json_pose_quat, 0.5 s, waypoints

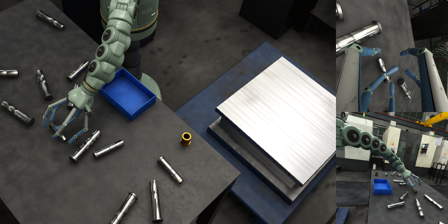R 410 -711 53, -6 -72 -69, -94 -18 27, 103, tips 0 -62 192, 46 -15 191, 28 39 191, -37 50 192, 12 4 178. Camera 1151 -1016 1330, -34 44 -83, 70 71 9
{"arm": {"position": [0.410, -0.711, 0.053], "rotation": [0.335, 0.740, -0.546, 0.205], "gripper": 0.103, "thumb": [0.000, -0.062, 0.192], "index": [0.046, -0.015, 0.191], "middle": [0.028, 0.039, 0.191], "ring": [-0.037, 0.050, 0.192], "little": [0.012, 0.004, 0.178]}}

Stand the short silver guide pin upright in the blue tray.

{"arm": {"position": [0.395, -0.717, 0.043], "rotation": [0.337, 0.736, -0.552, 0.202], "thumb": [0.000, -0.063, 0.191], "index": [0.047, -0.015, 0.191], "middle": [0.029, 0.040, 0.191], "ring": [-0.037, 0.051, 0.192], "little": [0.011, 0.003, 0.178]}}
